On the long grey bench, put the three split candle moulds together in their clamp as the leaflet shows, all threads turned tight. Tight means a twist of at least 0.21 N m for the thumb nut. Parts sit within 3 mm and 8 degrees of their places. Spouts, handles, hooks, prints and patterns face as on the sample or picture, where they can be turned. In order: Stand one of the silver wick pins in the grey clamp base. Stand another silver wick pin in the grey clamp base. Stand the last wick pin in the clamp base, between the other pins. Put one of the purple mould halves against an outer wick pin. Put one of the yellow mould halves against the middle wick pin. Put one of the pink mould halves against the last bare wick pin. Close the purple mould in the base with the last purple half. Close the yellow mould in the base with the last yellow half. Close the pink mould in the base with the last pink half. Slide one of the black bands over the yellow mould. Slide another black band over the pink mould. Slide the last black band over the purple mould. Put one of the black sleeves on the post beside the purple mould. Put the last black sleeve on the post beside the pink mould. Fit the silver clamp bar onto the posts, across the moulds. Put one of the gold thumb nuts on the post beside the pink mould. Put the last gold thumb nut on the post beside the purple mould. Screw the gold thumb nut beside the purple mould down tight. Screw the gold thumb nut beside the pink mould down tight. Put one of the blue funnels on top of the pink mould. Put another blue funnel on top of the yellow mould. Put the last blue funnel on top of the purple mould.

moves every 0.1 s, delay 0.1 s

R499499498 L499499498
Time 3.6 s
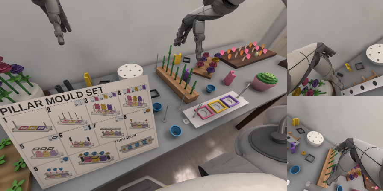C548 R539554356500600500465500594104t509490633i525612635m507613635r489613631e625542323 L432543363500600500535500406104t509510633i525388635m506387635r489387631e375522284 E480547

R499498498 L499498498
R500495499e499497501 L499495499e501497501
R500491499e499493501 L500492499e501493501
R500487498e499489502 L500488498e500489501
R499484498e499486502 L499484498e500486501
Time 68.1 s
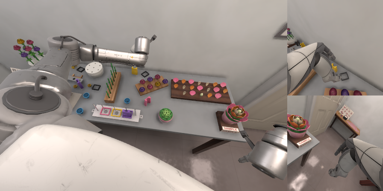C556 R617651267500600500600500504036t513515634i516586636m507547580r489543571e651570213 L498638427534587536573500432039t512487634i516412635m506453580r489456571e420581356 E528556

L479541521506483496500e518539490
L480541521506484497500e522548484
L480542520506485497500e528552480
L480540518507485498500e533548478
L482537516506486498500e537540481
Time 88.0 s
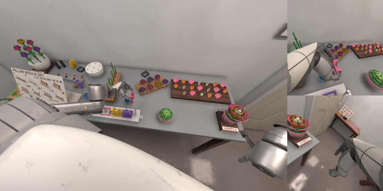C556 R617651267500600500600500504036t513515634i516586636m507547580r489543571e652570214 L479657359564577496494500400028t513482634i516424635m507452568r489454560e371602295 E528556

L467485486501471499500t500487498e503522444
L468486486500471500500t500487498
L469487487500471500500t500487498
L469489487500471500500t500487498
L469490487500471500500t500487498e520523462
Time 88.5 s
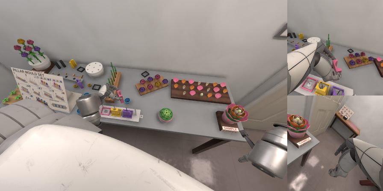C556 R617651267500600500600500504036t513515634i516586636m507547580r489543571e652570214 L462649354558576529545500411028t513482634i516424635m507452568r489454560e372612267 E528556

L469490487500471500500t500487498e523522468
L470491487500472500500t500487498e527524473
L470493488500472500500t500487498e530526478
L470495489500471501500t500487498e532526483
L471499489500471501500t500487498e534525487
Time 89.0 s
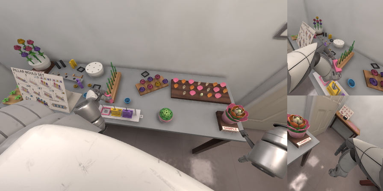C556 R617651267500600500600500504036t513515634i516586636m507547580r489543571e652570214 L444644349536576554583500445028t513482634i516424635m507452568r489454560e384624249 E528556

L471504489500471500500t500487498e534523489
L476518491500476500500t500487498e528518488
L486537494500485500500t500487498e519509486
L494547497500493500500t500487498e511504487
L497546498t500487498e506501490
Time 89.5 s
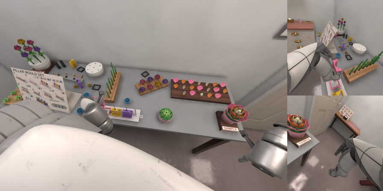C556 R617651267500600500600500504036t513515634i516586636m507547580r489543571e651570214 L431654345512576564598500481028t513482634i516424635m507452568r489454560e398633242 E528556

L499541499t500487498e504501494
L500536499t500487498e504501497
L500530499t500487498e504501499
L499523499t500487498e503501500
L499515499t500487498
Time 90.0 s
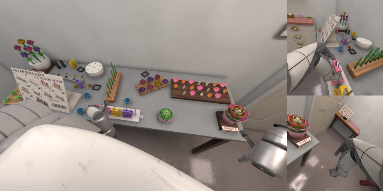C556 R617651267500600500600500504036t513515634i516586636m507547580r489543571e652570214 L431674345511576564598500482028t513482634i516424635m507452568r489454560e400633238 E528556

L499506499t500487498
L499501499t500487498
Lt500487498
Lt500487498
L499500500500499501500t500487498
L498502502499498501500t500487498
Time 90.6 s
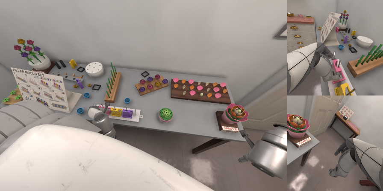C556 R617651267500600500600500504036t513515634i516586636m507547580r489543571e652570214 L431677345511576564598500482028t513482634i516424635m507452568r489454560e401633238 E528556

L497505502499498501500t500487498
L498507501t500487498
L499507500t500487498
L499507499t500487498
L499505499t500487498
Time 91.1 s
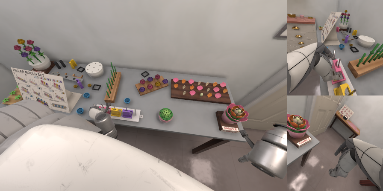C556 R617651267500600500600500504036t513515634i516586636m507547580r489543571e651570214 L431680346509577563599501484028t513482634i516424635m507452568r489454560e403635239 E528556

L499502499t500487498
Lt499487498
Lt499487498
Lt499487498
Lt500493499i501507499
Lt500501500i500501500
Li500499500
Lt500501500
Li500499500
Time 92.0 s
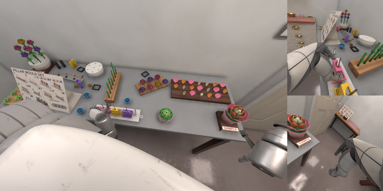C556 R617651267500600500600500504036t513515634i516586636m507547580r489543571e651570214 L430681346509577563599501484031t513484634i516422636m507452568r489454560e403635239 E528556

Lt500501500i500499500
Lt499505500i500495500m500500501r500500501
Lt499508500i500488500m500501506r500502505
Lt499505500i500490500r500503507
Lt500501500m500500506r500503507
Lt500498500m500500506r500501506
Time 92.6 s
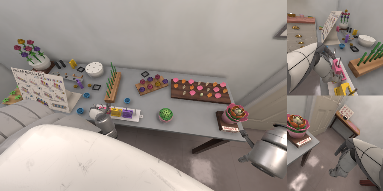C556 R617651267500600500600500504036t513515634i516586636m507547580r489543571e651570214 L431681346509577563599501484042t512490634i516412636m507453573r489456566e403635239 E528556

Lt501497500m500500506r500500504
hold
hold
L499496499m500500501r500500501
L499491499
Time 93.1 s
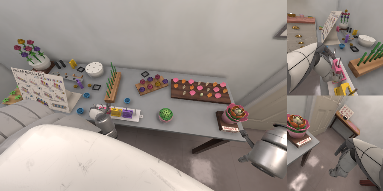C556 R617651267500600500600500504036t513515634i516586636m507547580r489543571e652570214 L431681346509577563599501484039t512487634i516411636m507453580r489457571e403635239 E528556

L499482499e497498502
L499471499e495498503
L493464506497502501500e489497511
L482462518492506502500e478493525
L472468530486510503500e467487540
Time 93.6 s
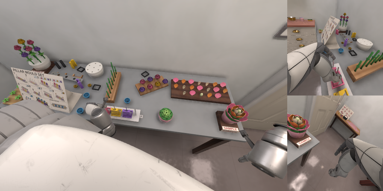C556 R617651268500600500600500504036t513515634i516586636m507547580r489543571e651570214 L428668347510579560598502482039t512487634i516411636m507453580r489457571e400634241 E528556

L465477538482513505500e461481551
L462485541480514506500e461474555
L461490542480514507500e464470555
L462493542480515509500e470467554
L462496541480515510500e476466553
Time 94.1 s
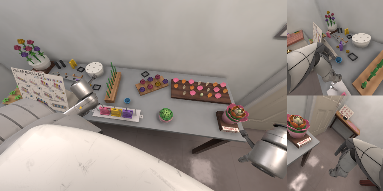C556 R617651267500600500600500504036t513515634i516586636m507547580r489543571e652570214 L410659367512595527591501458039t512487634i516411636m507453580r489457571e381622266 E528556

L463499541481514511500e482466552
L463502541482514512500e488468551
L464504541483515513500e494471549
L464507541484515514500e501475547
L464511539485514515500e508481545
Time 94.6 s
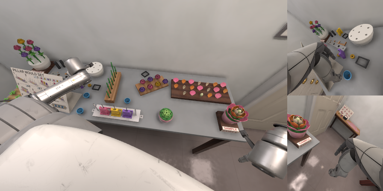C556 R617651267500600500600500504036t513515634i516586636m507547580r489543571e652570214 L390660388493599492575500434039t512487634i516411636m507453580r489457571e372604293 E528556

L465514538486514515500
L468518536488513515500
L471522532490512515500
L479524524493510512500
L489522513497506507500
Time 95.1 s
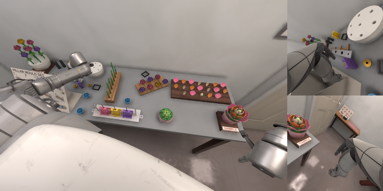C556 R617651267500600500600500504036t513515634i516586636m507547580r489543571e652570213 L371669407463589473558499419039t512487634i516411636m507453580r489457571e380599315 E528556

L496517503500503503500
hold
L501502498
hold
hold
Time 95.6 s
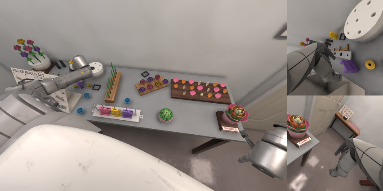C556 R617651267500600500600500504036t513515634i516586636m507547580r489543571e652570214 L368675410459587473555500416039t512487634i516411636m507453580r489457571e385603319 E528556

hold
hold
L502499498
hold
L501499498
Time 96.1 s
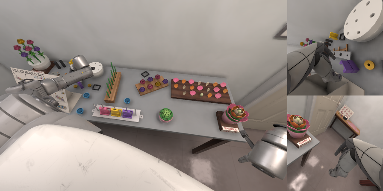C556 R617651267500600500600500504036t513515634i516586636m507547580r489543571e652570213 L369675410459587473555500416039t512487634i516411636m507453580r489457571e385603319 E528556

hold
hold
L500505499499500501500
L499511499499501501500
L500515499
L499516499
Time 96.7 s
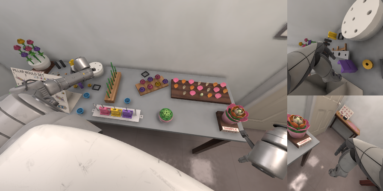C556 R617651267500600500600500504036t513515634i516586636m507547580r489543571e652570213 L368679410458586472554500416039t512487634i516411636m507453580r489457571e387604319 E528556

L500515498
L500511498
L501505499
hold
hold
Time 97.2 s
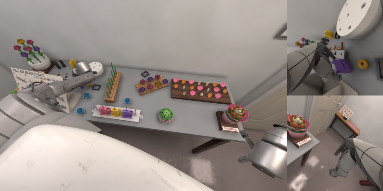C556 R617651267500600500600500504036t513515634i516586636m507547580r489543571e652570213 L368685410458586472554500416039t512487634i516411636m507453580r489457571e390608320 E528556

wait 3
L499498499
hold
hold
L500498498
hold
Li500501500
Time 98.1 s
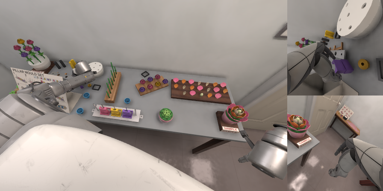C556 R617651267500600500600500504036t513515634i516586636m507547580r489543571e652570213 L368685409458586473554500416039t512487634i516411636m507453580r489457571e390608320 E528556

Lt501497501i500504500
hold
Li500505500
Lt500499500i500505500
Li500505500
Lt500499500i500506500
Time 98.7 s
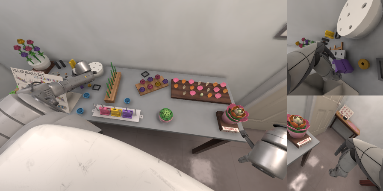C556 R617651267500600500600500504036t513515634i516586636m507547580r489543571e652570213 L368685409458586473554500416034t513484635i516417636m507453580r489457571e390608320 E528556

Lt501497500i500506500
Lt501496500i500506500
Lt501495500i500503500
Lt500496499i500505499
Lt501492499i501509498m500500497r500500498
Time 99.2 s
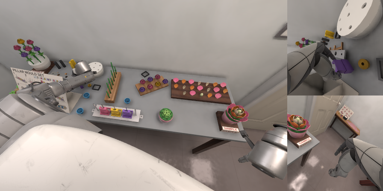C556 R617651267500600500600500504036t513515634i516586636m507547580r489543571e652570213 L368685409458586473554500416029t513483635i516422636m507453580r489457571e390608320 E528556

Lt500489498i501513497r500500497
Lt500488498m500500496r500500497
Lt501487498i501513497m500500497r500500497
Lt501487498m500500497r500500497
Lt501487498m500500497r500500497
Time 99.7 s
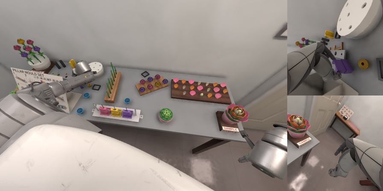C556 R617651267500600500600500504036t513515634i516586636m507547580r489543571e652570213 L368685409458586473554500416028t513482634i516424635m507453575r489457567e390608320 E528556

Lt501487498m500500497r500500497
L501497499t501488498m500500497r500499497
L501490499t501488498m500500497r500499497
L501480499t501488498m500500497r500499497
L503468497500499500500t500487498m500500497r500499498e486483499
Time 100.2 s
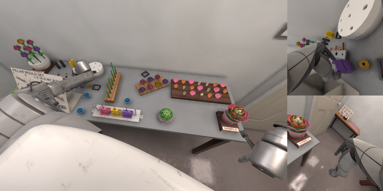C556 R617651267500600500600500504036t513515634i516586636m507547580r489543571e652570213 L368682409458586473554500416028t513482634i516424635m507453571r489456563e389607319 E528556

L507458494500498500500t500487498m500499498
L518456487500496500500t500487499m500499498r500498499
L530460480499493500500t500487499
L538466476499491500500t500487498
L542471474499490500500t500487498e503502503
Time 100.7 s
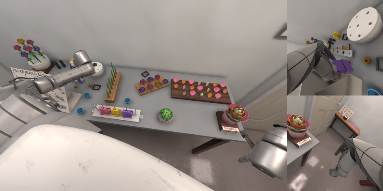C556 R617651267500600500600500504036t513515634i516586636m507547580r489543571e652570214 L378662404460587470560501420028t513482634i516424635m507452568r489453560e381599317 E528556

L544476473499489500500t500487498e508506505
L545479472499489500500t500487498
L543483474499490500500t500487498e515512508
L540486478499491500500t500487498e503478522
L540487478499491500500t500487498e495440538
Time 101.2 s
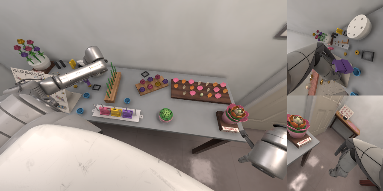C556 R617651267500600500600500504036t513515634i516586636m507547580r489543571e652570214 L401652390466587464573501432028t513482634i516424635m507452568r489453560e384603318 E528556

L541486473498489500500t500487498e501427545
L543487469498488499500t500487498e512436542
L545487469499488499500t499487498e521449538
L546488469499488499500t499487498e528463535
L547490470499488499500t499487498e531472532
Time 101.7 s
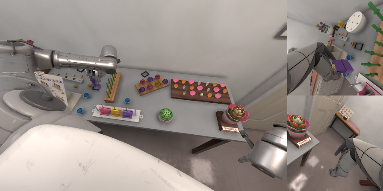C556 R617651267500600500600500504036t513515634i516586636m507547580r489543571e652570213 L424646375472587458584501446028t513482634i516424635m507452567r489453560e387572338 E528556

L547492470499488499500t499487498e533480529
L548493470499488499500t499487498e535485527
L548495470498488500500t499487498e538489526
L548497470498488500500t499487498e541489525
L548500470499488500500t499487498e545488524
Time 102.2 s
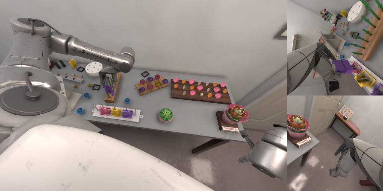C556 R617651267500600500600500504036t513515634i516586636m507547580r489543571e651570213 L450643360482586453594500465028t513482634i516424635m507452567r489453560e404562352 E528556

L548504469499489499500t499487498e550486523
L542514473499490499500t499487498e551489520
L530529481500492500500t499487498e547499515
L518541489500495500500t499487498e534516508
L507546495t498487498e522526503
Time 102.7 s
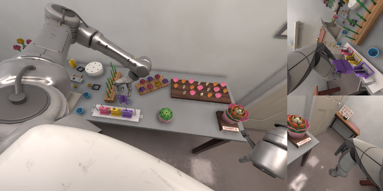C556 R616651267500600500600500504036t513515634i516586636m507547580r489543571e651570213 L470651347489586451598501481028t513482634i516424635m507452567r489453560e427557363 E528556

L500545498t498487498
L498539499t498487498
L499532499t498487498
L500526499t498487498
L500517499t498487498
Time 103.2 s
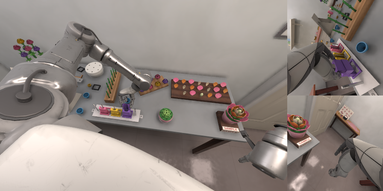C556 R617651267500600500600500504036t513515634i516586636m507547580r489543571e651570213 L472673346490586450598500482028t513482634i516424635m507452567r489453560e436571363 E528556

L499508499t498487498
Lt498487498
Lt498487498
Lt498487498
Lt498487498
Lt498488498
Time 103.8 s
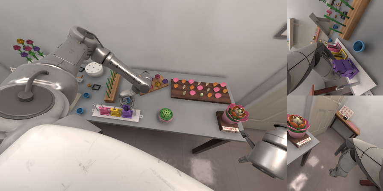C556 R617651267500600500600500504036t513515634i516586636m507547580r489543571e651570213 L471676346491586450598500482028t513482634i516424635m507452567r489453560e436574362 E528556

L499499500t498488498
Lt497487498
Lt497487498
Lt497487498
Lt497487498
L499500499t497487498
L499502497501499499500t497487498
L499504495502498498500t497487498
L499506495t497487498
L499507497t497487498
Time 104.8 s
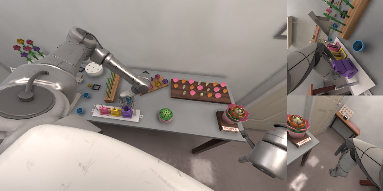C556 R617651267500600500600500504036t513515634i516586636m507547580r489543571e651570213 L471678345493587451599499483028t513482634i516424635m507452567r489453560e435574362 E528556

L499507499t497487498
L499506500t497487498
L499504500501500500500t497487498
Lt497487498
Lt497487498
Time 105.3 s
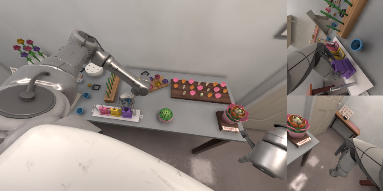C556 R617651267500600500600500504036t513515634i516586636m507547580r489543571e651570213 L471681345493587452599499483028t513482634i516424635m507452567r489453560e436577361 E528556

Lt497487498
Lt497490498i502510498
Lt499496500i501504500
Lt500501500i500499500
hold
Li500499500
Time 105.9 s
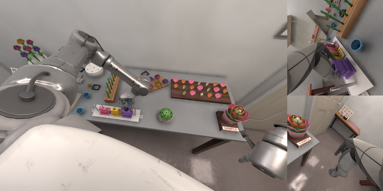C556 R617651267500600500600500504036t513515634i516586636m507547580r489543571e651570213 L471681345493587452599499483031t513484634i516423635m507452567r489453560e436577362 E528556

Lt500501500i500499500
Lt500502500i500497500
Lt499505500i500492500m500501503r500501503
Lt499503500i500492500m500501507r500502506
Lt500501500m500501509r500503507
Lt500498500i500498500m500501508r500502507
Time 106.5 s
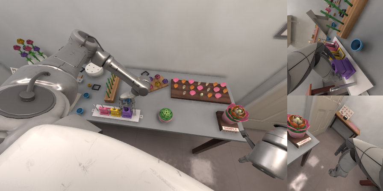C556 R617651267500600500600500504036t513515634i516586636m507547580r489543571e651570213 L471681345493587452599499483038t512488634i516415635m507453572r489455565e436577361 E528556

Lt500497500m500500506r500501505
L500499499
L500494499
L499488499t500499500r500500501
L499478500
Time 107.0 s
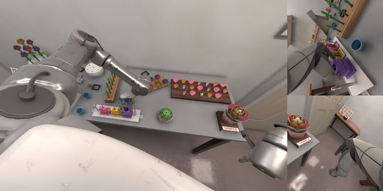C556 R617651267500600500600500504036t513515634i516586636m507547580r489543571e651570213 L471679345493587452599499483036t513485634i516414635m507453580r489457571e436576362 E528556

L499469499
L499462499e506460508
L500457499e516443510
L500454500e514442508
L500455499e505454502
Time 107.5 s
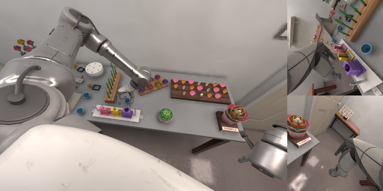C556 R617652267500600500600500504036t513515634i516586636m507547580r489543571e651571213 L472662345493588453599499483035t513485634i516414635m507453580r489457571e436560364 E528556

L499462499e499468499
L499472500e500478499
L498485500
L499494500
hold
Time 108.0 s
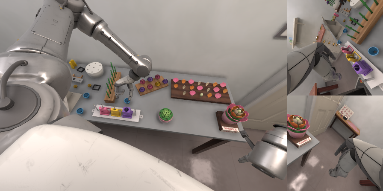C556 R617651267500600500600500504036t513515634i516586636m507547580r489543571e651570213 L471647345493588452599499483035t513485634i516414635m507453580r489457571e436542365 E528556

hold
hold
B499502500
B497508500
B494516500
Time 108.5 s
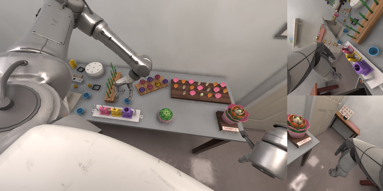C556 R616652267500600500600500504036t513515634i516586636m507547580r489543571e651570213 L471646345493587452599499483035t513485634i516414635m507453580r489457571e436542365 E528556

B492525500
B489532500
B486539501
B484546501
B482552500
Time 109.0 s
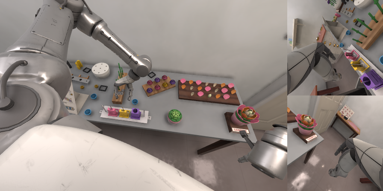C556 R616651267500600500600500504036t513515634i516586636m507547580r489543571e653570213 L471647345493587452599499483035t513485634i516414635m507453580r489457571e438542364 E528556

B480556500
B479560501
B478563501
B477566501
B476567501
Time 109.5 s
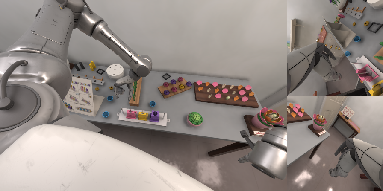C556 R616651267500600500600500504036t513515634i516586636m507547580r489543571e655570213 L471646345493587452599499483035t513485634i516414635m507453580r489457571e439542364 E528556

B476567500
B477566500
B478564501
B479561501
B480556501
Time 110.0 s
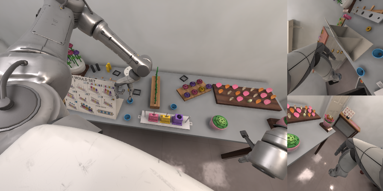C556 R617651267500600500600500504036t513515634i516586636m507547580r489543571e655570213 L472647345493587452599499483035t513485634i516414635m507453580r489457571e440542364 E528556

B482551501
B484546500
B486540500
L501499498 B488533500
B491526501
